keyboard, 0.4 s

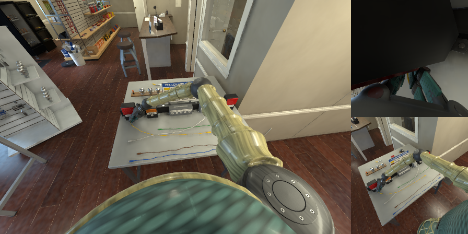R -388 792 700, -71 70 -11, 69 71 10, 11. Base. Camera 843, 0 74 68, 100 0 0

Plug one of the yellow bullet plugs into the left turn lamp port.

> x11
